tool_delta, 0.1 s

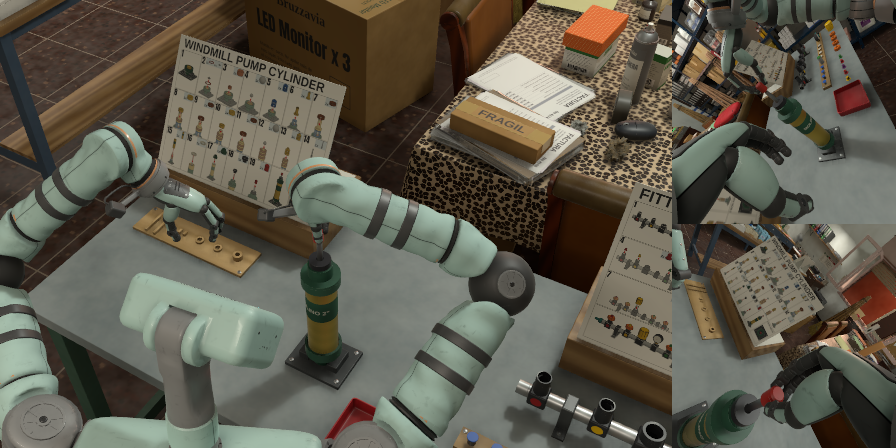R -39 868 887, 0 100 0, 9 0 100, 10, tips 13 28 105, 20 52 106, 6 49 104. L -249 892 910, 0 100 1, -100 0 -7, 46, tips 13 -10 105, 20 -69 105, 5 -69 105. Base. Camera 1214, -1 69 72, 100 1 0

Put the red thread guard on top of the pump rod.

R500500508500500500490t502508498i499493498m500499500 L500500500500500500501t500500500i500500500m500500500 B500500500
